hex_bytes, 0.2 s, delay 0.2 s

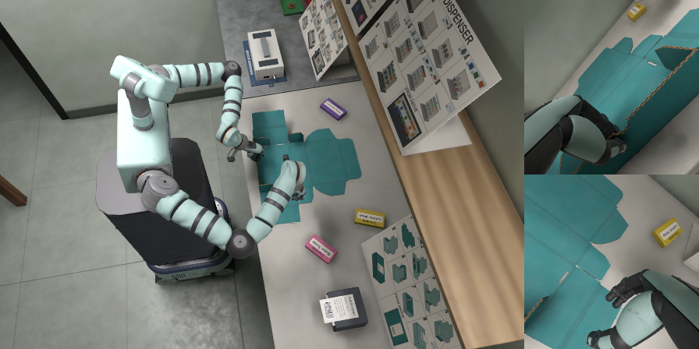R 32 1404 704, -55 83 9, 83 56 -6, 43, tips 13 12 105, 18 67 105, 3 68 105. L -89 1474 902, 0 100 0, -99 0 -12, 0, tips 14 -32 104, 18 -40 105, 7 -41 104. Base. Camera 1526, -4 87 49, 100 4 0

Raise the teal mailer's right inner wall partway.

7C596688681A89B8F27478008008008008008008008008008007FF785800800800FFA800800800800800800800800800800800800
